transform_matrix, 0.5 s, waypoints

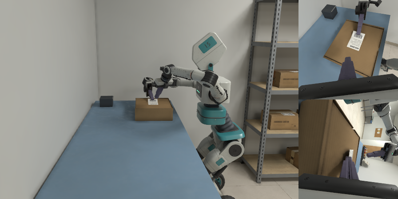R 504 -50 111, -18 90 -40, -3 40 91, 0. L 479 143 178, 30 -48 -83, -85 -53 -1, 0. Base. Camera 568 2005 611, -2 -97 -24, -100 2 0
right matrix: -0.983 -0.026 -0.182 0.504 -0.177 0.404 0.898 -0.050 0.050 0.915 -0.401 0.111; gripper: 0.000
left matrix: 0.435 -0.848 0.303 0.479 -0.701 -0.530 -0.477 0.143 0.565 -0.005 -0.825 0.178; gripper: 0.000
base: 0.000 0.000 0.000

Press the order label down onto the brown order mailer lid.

right matrix: -0.983 -0.026 -0.182 0.504 -0.177 0.403 0.898 -0.050 0.050 0.915 -0.401 0.110
left matrix: 0.304 -0.940 0.155 0.490 -0.864 -0.340 -0.370 0.097 0.401 -0.021 -0.916 0.163; gripper: 0.020
